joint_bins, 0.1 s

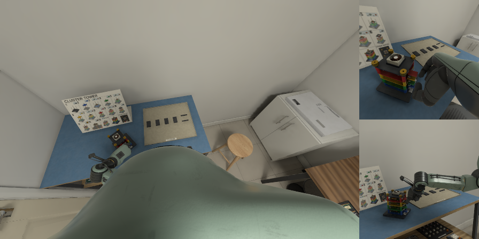R joints -63 3 96 -45 -94 122, 436 326 109, 38 27 -88, 57 -82 -1, 9, tips 22 36 129, 23 76 131, 8 53 89, -13 48 79. Torso joints 826. Base. Camera 97 -15 941, 52 -11 -85, -20 -98 0

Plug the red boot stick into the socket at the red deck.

128 129 127 128 128 128 19 128 128 128 128 128 128 128 128 128 128 128 128 128 128 128 128
